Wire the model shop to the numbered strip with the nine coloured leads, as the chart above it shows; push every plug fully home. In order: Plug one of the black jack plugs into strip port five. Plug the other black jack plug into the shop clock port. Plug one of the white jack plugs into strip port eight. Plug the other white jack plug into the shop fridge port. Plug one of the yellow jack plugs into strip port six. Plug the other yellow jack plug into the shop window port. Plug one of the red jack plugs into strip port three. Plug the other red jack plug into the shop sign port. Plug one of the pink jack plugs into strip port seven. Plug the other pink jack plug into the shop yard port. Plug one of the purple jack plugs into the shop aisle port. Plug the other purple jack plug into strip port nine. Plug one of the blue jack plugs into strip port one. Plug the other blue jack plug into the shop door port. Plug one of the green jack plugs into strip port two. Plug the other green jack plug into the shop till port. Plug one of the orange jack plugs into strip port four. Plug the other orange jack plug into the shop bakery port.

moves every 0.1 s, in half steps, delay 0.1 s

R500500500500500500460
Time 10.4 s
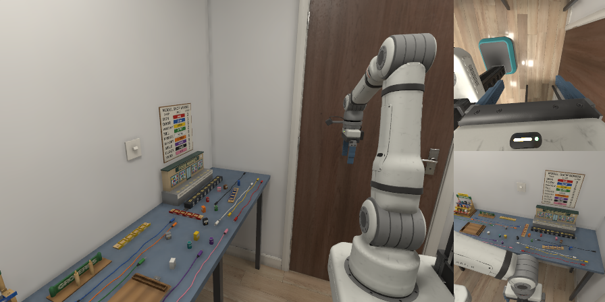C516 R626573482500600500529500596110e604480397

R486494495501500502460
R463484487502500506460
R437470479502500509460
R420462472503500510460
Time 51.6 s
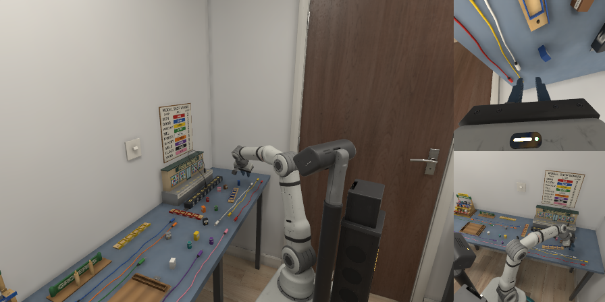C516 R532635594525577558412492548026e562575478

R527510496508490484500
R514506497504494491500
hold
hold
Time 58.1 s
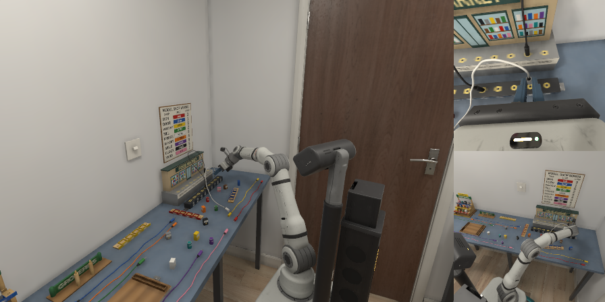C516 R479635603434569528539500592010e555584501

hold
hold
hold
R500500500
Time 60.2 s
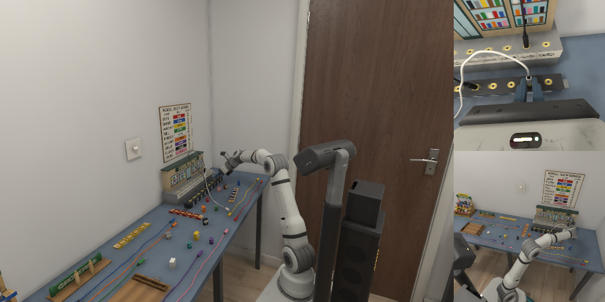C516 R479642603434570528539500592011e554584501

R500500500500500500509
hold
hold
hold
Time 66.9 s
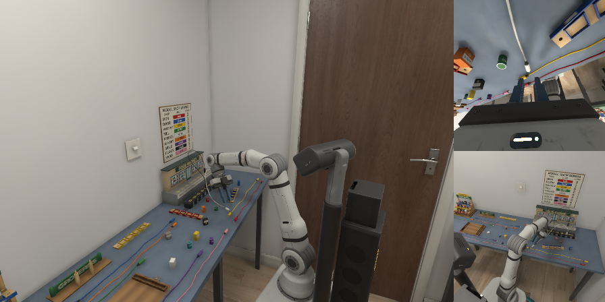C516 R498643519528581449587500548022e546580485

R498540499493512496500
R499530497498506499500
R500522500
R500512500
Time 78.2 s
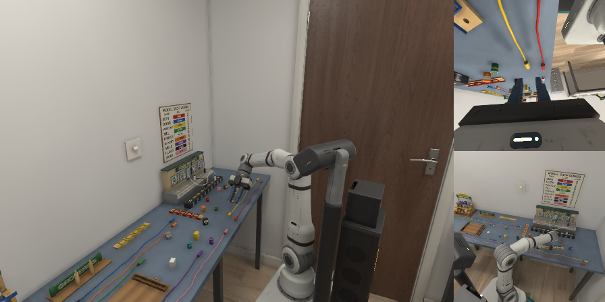C516 R505637511463572441585499447026e569572465

R495514492500494500500
R488528485500488500500
R484542480500486500500
R484548480502484501500
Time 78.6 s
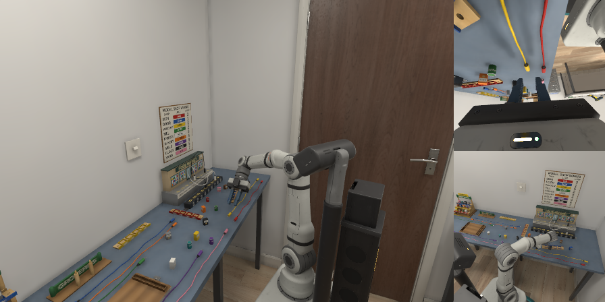C516 R503642508468572438588499453026e568573467

R488544485502488501500
R494538491500494500500
R498528496
R498518499
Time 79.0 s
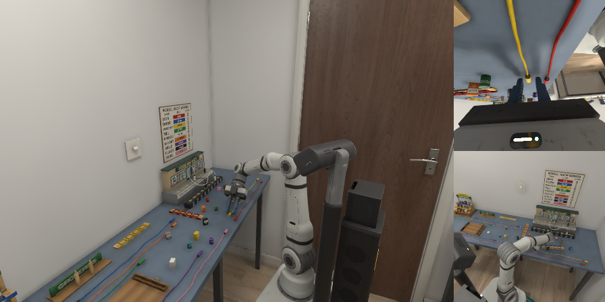C516 R501651506471572437591500458026e565573470

R500508500
hold
R500506500500500500474
hold
hold
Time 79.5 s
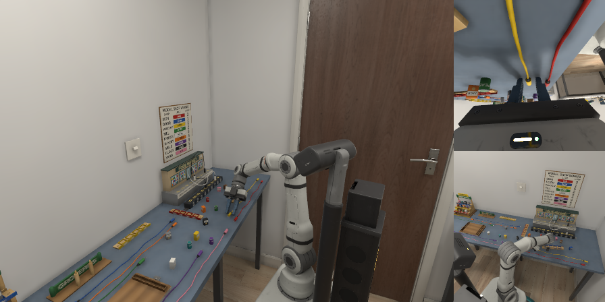C516 R501651506471571436591500458026e565573471

hold
hold
hold
hold
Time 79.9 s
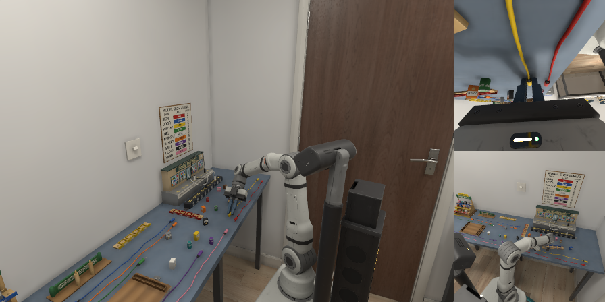C516 R501651506471572436591500459010e565573471

hold
R500494493504498500500
R500478486506496502500
R504460467510492506500
R508452455515488510500
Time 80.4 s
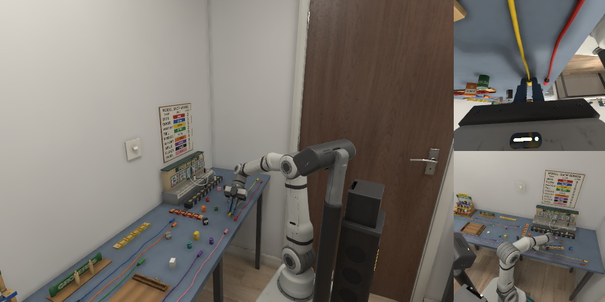C516 R501649504471573438592502460010e567573468

R511448443522484514500
R511444443525482516500
R509438463527482517500
R507430493530482517500
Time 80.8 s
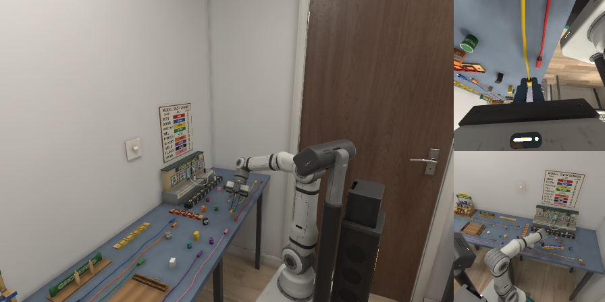C516 R503637492470580448595518474011e580572450

R503424525530484517500
R501416550531486518500
R500414567532488516500
R500412571534488514500
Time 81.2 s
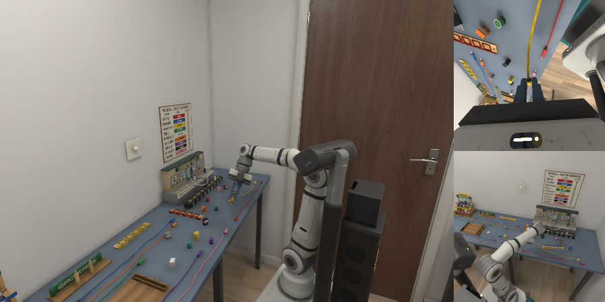C516 R504619499465586464593534491011e582573447

R500412574534486514500
R500412574532486513500
R501412572533486512500
R498410573534486510500
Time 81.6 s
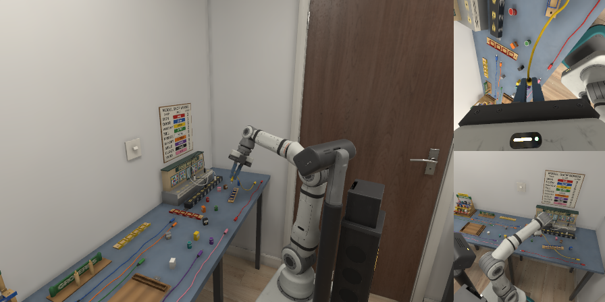C516 R504600515459589481590543510011e578572451

R498410573534484510500
R499410575534484510500
R500412574534486510500
R500416574532486509500
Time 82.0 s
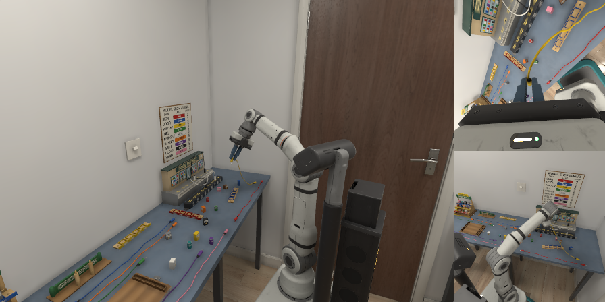C516 R504580531454589499584544531011e572572461

R501438572532486506500
R501468572530484505500
R503508566526486505500
R506544565522486502500
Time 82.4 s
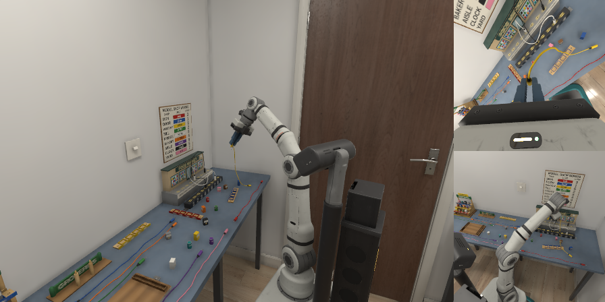C516 R505570546449585513577539550011e568573469

R505570563522486502500
R502584560521486501500
R485586557519486500500
R467580555521484501500
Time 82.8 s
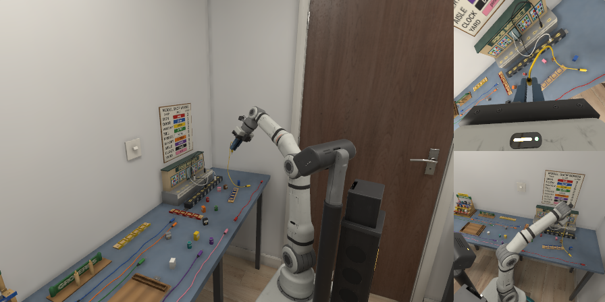C516 R506585559446582520571531563011e570573468

R445572553521482501500
R430562550522480502500
R417558551522480502500
R416556549521480504500
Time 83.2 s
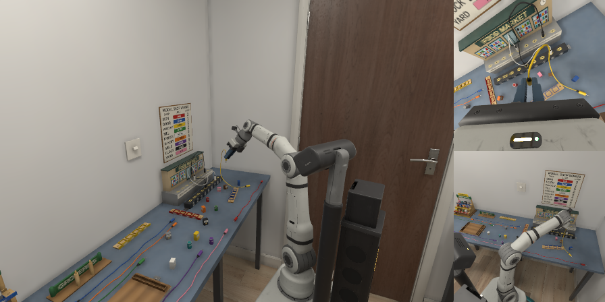C516 R495598569443579524562522575011e567573472

R419556545521480504500
R425558540521480504500
R439562532519482503500
R456564524517486504500
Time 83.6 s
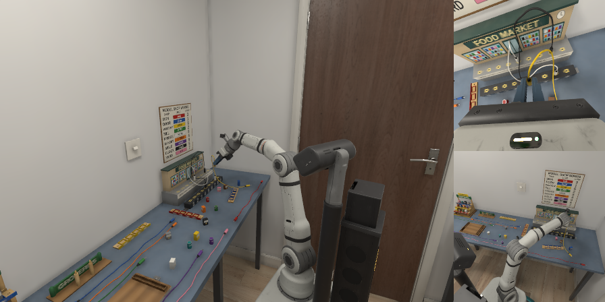C516 R477612580437573527548509587011e559577483

R470566514512488503500
R481566507509490501500
R491562503507494500500
R494554501504496500500
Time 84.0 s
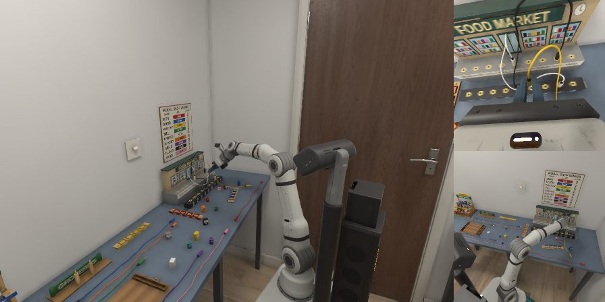C516 R471627583434570528540502592011e557578486

R497542501
R499530502
R500514500
hold
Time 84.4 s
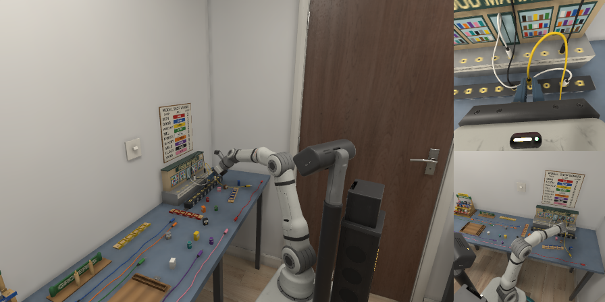C516 R470635583434569528539500592011e556578487

hold
hold
hold
R500506500
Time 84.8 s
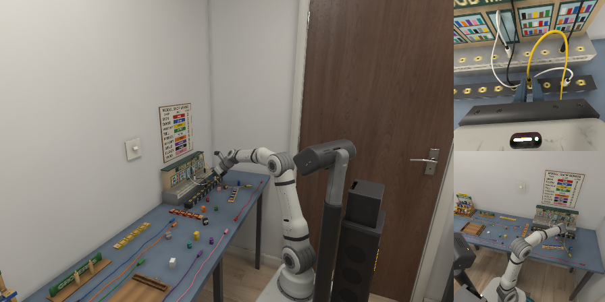C516 R470635583434569528539500592011e556578487

R500514500
R502520501
R502520501
R500524500501500498500
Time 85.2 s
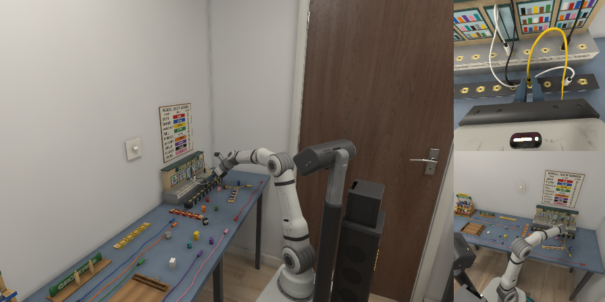C516 R471638583434569528539500592011e556578487

R498528499500500496500
R499530502499500494500
R499530502
R499528502496500495500
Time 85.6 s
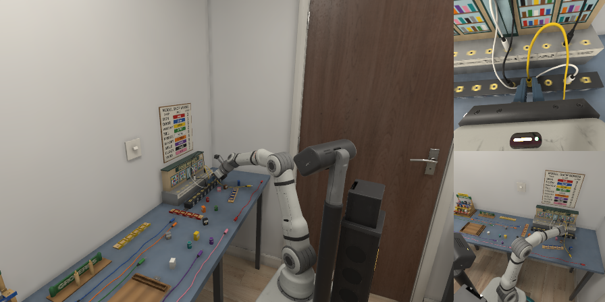C516 R470641582434569528539499592011e555578488

hold
R499512502499500497500
R500502500500500500500
hold
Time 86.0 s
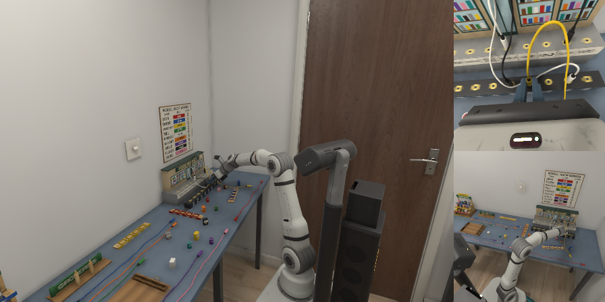C516 R471642582434569528539500592011e556578488

R500500500
hold
hold
R500498500
R500494500
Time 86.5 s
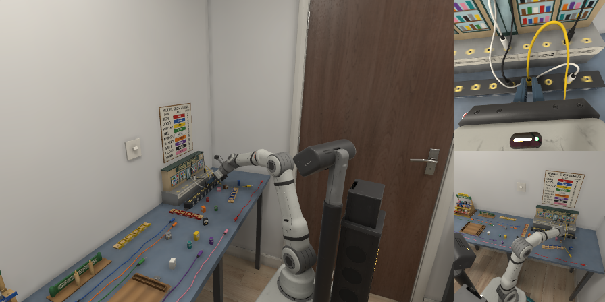C516 R471641582434570528539500592011e556578488

R502490501
R502490501
hold
hold
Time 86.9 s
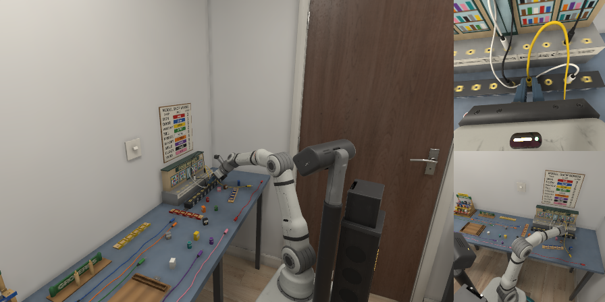C516 R471641583434570527539500592011e556578488

R502496501
hold
R500498500502500501500
hold
hold
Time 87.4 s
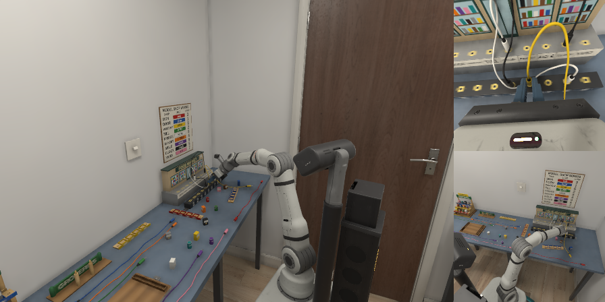C516 R471640583434570528539500592011e556578488

R500498500500500500510
R500498500500500500509
hold
hold
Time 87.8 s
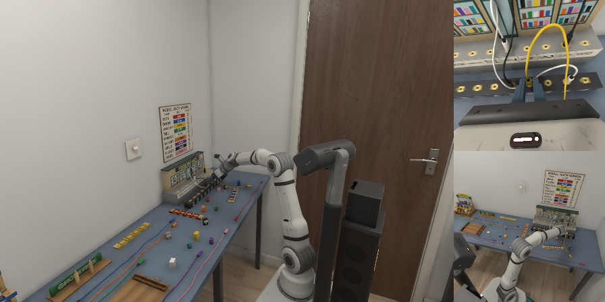C516 R471640583434570528539500592020e556578487

R502502501
R506506499
R508510495
R504514498
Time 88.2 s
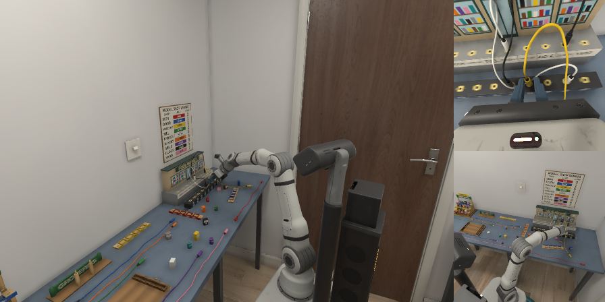C516 R471641582434570528539500592020e556578487

R497516501
R490512505
R484504506
R478502508
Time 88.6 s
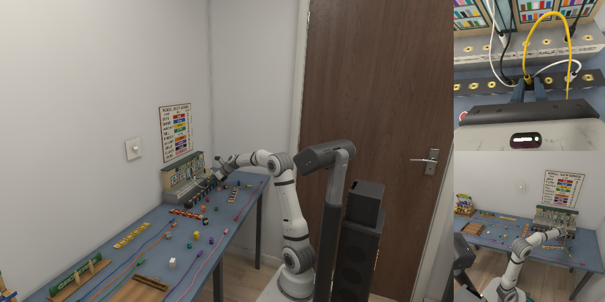C516 R470643583434570528539500592020e555579489

R477498509
R480492509
R487484506
R497480501
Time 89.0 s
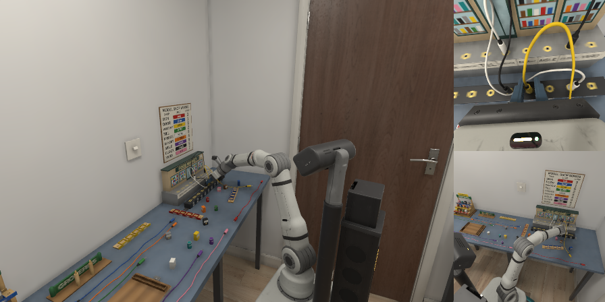C516 R466642585434570528539500592020e553580491

R507484497
R514492493
R520500491
R520504491
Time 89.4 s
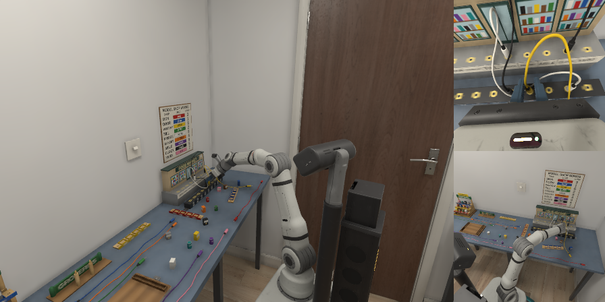C516 R467640584434570528539500592020e554579490

R519504493
hold
hold
hold
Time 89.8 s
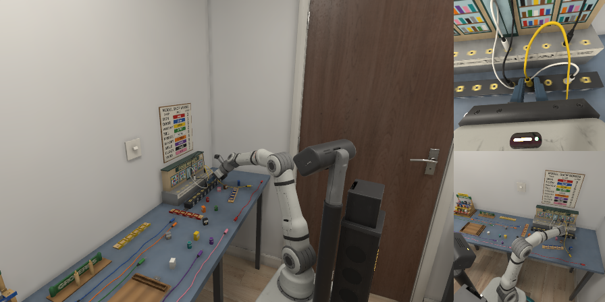C516 R471640583434569528539500592020e556578488

hold
R500496500
R500494500500500500481
hold
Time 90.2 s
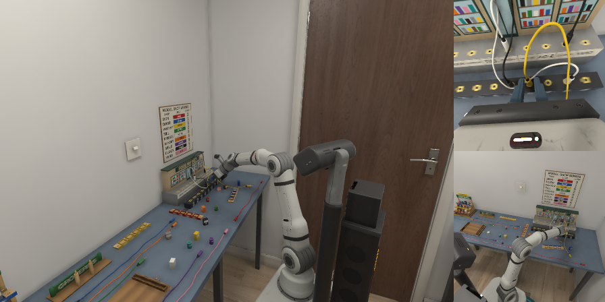C516 R471640583434570528539500592020e556578488

hold
hold
hold
hold
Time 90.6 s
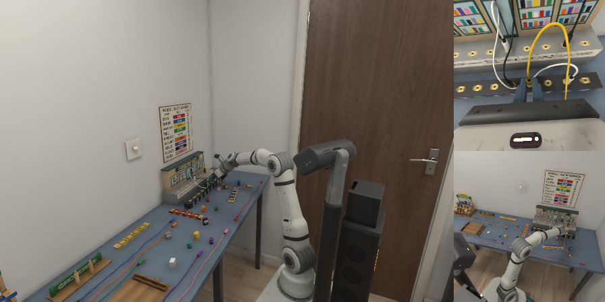C516 R471640583434569528539500592011e556578488

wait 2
R500508500
R500518500499500497500
R499526502498500496500
R499532502
R499530502496500495500
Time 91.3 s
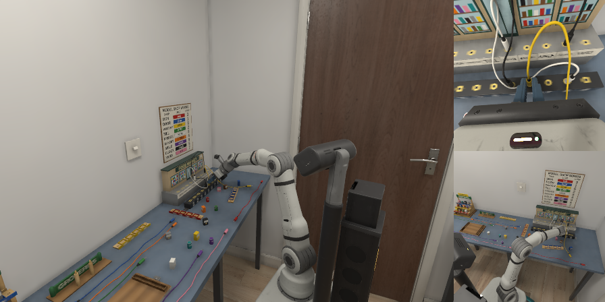C516 R471641582434569528539500592011e555579488

hold
R502512501499500497500
R502502501500500500500
R502500501
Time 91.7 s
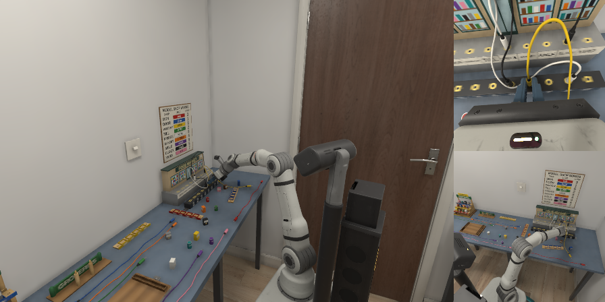C516 R470642583433569528539500592010e555579488

hold
hold
R502500501500500500512
hold
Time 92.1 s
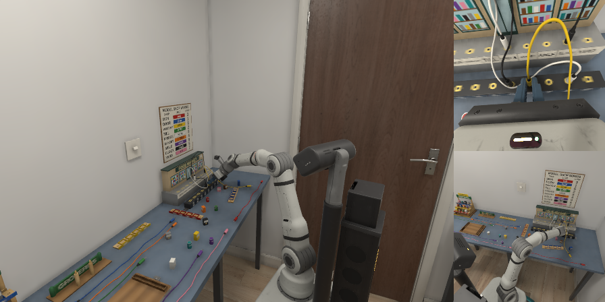C516 R470642583434569528539500592011e555579488

hold
hold
R501500498
hold
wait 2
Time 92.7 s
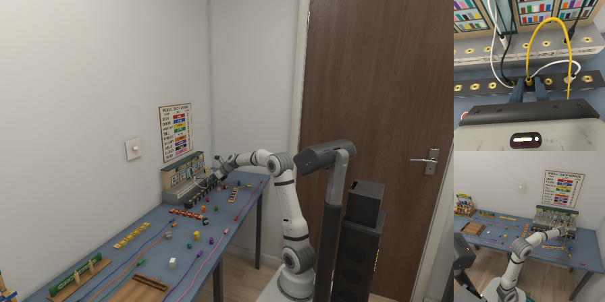C516 R471642583434569528539500592022e556579488

R510490495
R521478490501500498500
R532466487503498495500
R535460487503494492504
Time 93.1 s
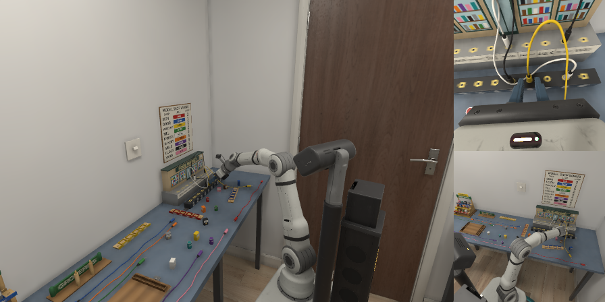C516 R474639581434570528539499592022e557578486

R536458485504488486500
R533460486506484480500
R529464488509480475500
R526466488511478472500
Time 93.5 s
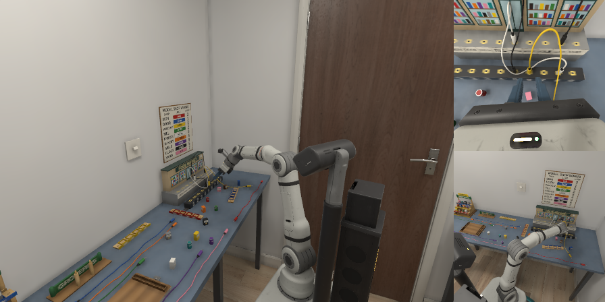C516 R482629578442577524527490596026e560576482

R525468490509476470500
R526472493509476470500
R528478497509478470500
R533482497509478470500
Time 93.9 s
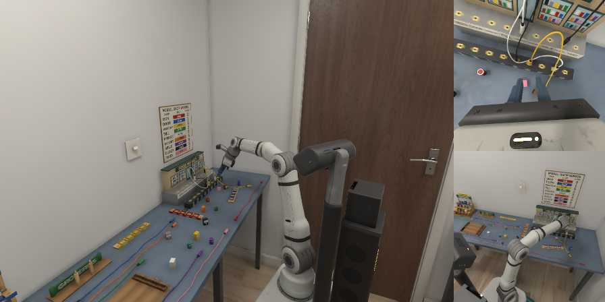C516 R488623576456587522506479598026e559576482

R538490500509476470500
R540496504511476472500
R542498505511476472500
R542500505509476470500
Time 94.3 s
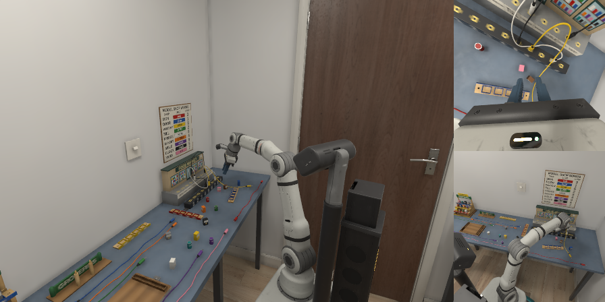C516 R496622577471593522483473595026e559576483

R542500505509478470500
R543500506511478472500
R544498505511478472500
R543500506509476470500
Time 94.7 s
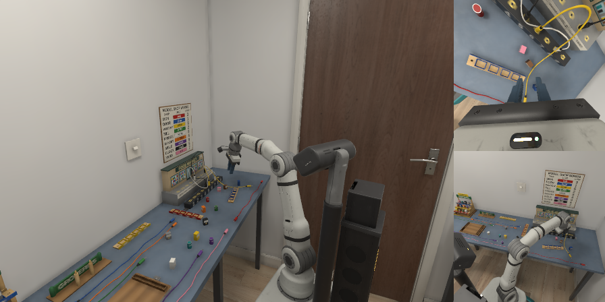C516 R504622578486596525464471589026e559576483

R542500505509476470500
R543500506509478470500
R543498506511478472500
R543500506511478472500
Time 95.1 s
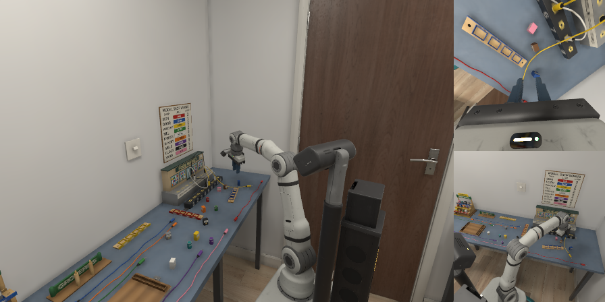C516 R515622579503595532441476577026e560576481

R542498505511476472500
R543498506511476469500
R543498506511478469500
R543498506511478472500
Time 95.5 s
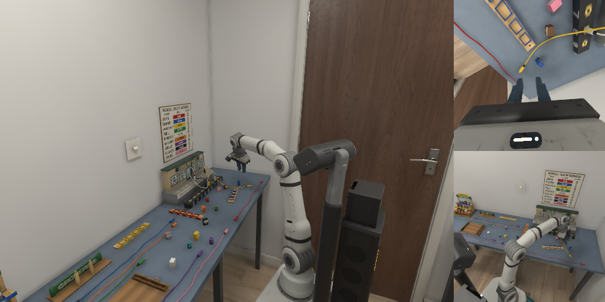C516 R524621581518590541424486564026e562575477

R541500507510478473500
R537498505509480475500
R530498505507484478500
R524498503506488483500
